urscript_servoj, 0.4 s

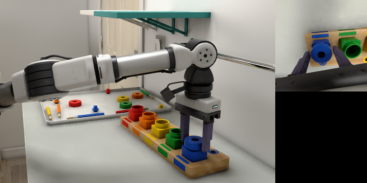R joints 64 111 -96 52 -70 98 154, 759 -395 76, 0 0 -100, -25 97 0, 63. Torso joints 533. Base. Camera 355 -1025 402, 35 90 -26, 93 -36 1
servoj([1.1241, 1.9317, -1.6748, 0.9121, -1.2197, 1.7064, 2.6867])
rq_move(110)
set_torso([0.533])
set_base([0.000, 0.000, 0.0000])

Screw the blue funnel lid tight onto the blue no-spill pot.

servoj([1.1221, 1.9055, -1.6189, 0.9057, -1.2751, 1.7375, 1.7981])
